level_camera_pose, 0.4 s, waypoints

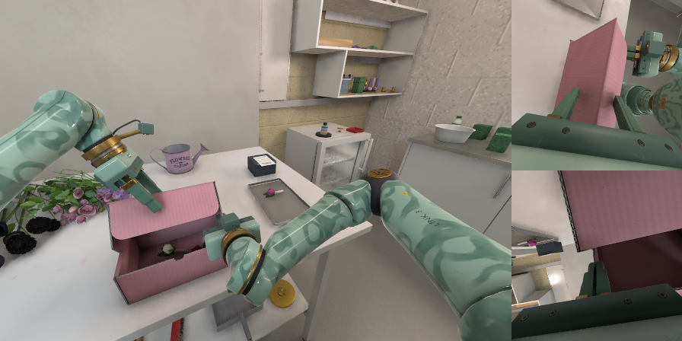R -88 328 372, -40 27 87, -91 0 -42, 2. L -227 249 349, 47 88 6, 40 -15 -91, 62. Base. Head -24 27. Camera 1360, 0 45 89, 100 0 0
R478582343460527587409500458002 L443562337547588506540485409062 B500500500 E500500

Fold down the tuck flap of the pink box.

R478582343459527587410499457000 L443564338546589507540487410061
